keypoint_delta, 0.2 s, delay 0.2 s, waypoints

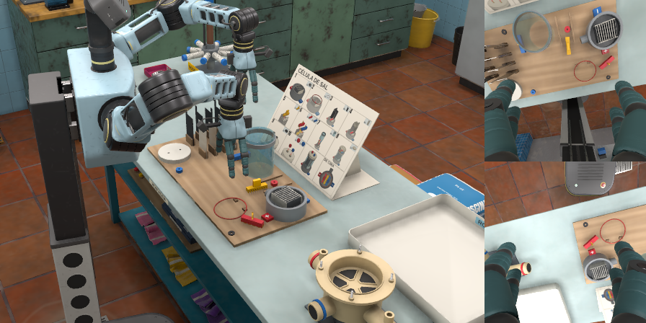R -26 911 1454, 0 100 0, -29 0 96, 112, tips 19 -66 131, 19 66 131, -19 66 131, -19 -66 131. L 4 864 1779, 0 100 0, 29 0 -96, 112, tips 19 66 131, 19 -66 131, -19 -66 131, -19 66 131. Base. Camera 1248, 0 53 85, 100 0 0

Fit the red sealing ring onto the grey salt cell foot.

R499500500501499499501500499 L499500500501499499501499499 B509469404
